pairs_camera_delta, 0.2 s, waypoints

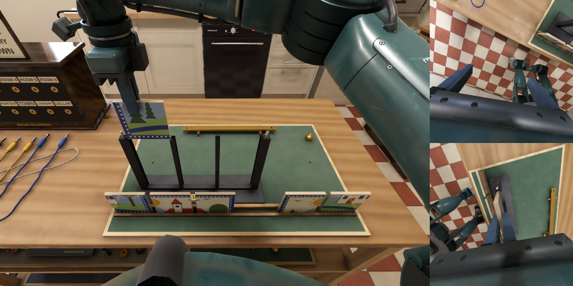R -161 -76 413, 0 71 71, 0 -71 71, 7. L -420 56 238, 0 71 71, 98 -14 14, 110. Base. Head -11 45. Camera 1343, 0 -71 -71

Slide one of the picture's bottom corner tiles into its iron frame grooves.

R: position x=+0 y=+4 z=+4 rotation rx=+0.0 ry=+0.0 rz=-0.1 grip=-7 | L: position x=+0 y=+0 z=+0 | base forward=+0 left=+0 turn_left=+0.0 | head pan=+0.1 tilt=+0.0
